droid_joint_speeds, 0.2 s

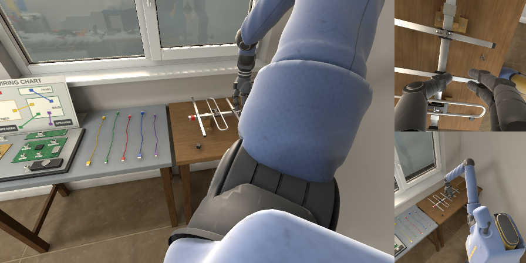R joints 5 132 -63 106 -30 32 -42, 259 -901 122, -5 6 -100, -71 70 7, 33, tips 0 -29 177, 15 26 178, -15 26 178. Torso joints 588. Base. Head -63 40. Camera 90 -85 653, 35 -68 -64, -89 -45 0

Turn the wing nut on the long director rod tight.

[-0.10, 0.00, 0.16, 0.04, 0.00, -0.02, 0.21, 0.80, 0.000, 0.000, 0.000, 0.000, 0.000, 0.000, 0.000, 0.000, 0.000, -0.002, 0.000, 0.000, 0.00, 0.00, 0.00]
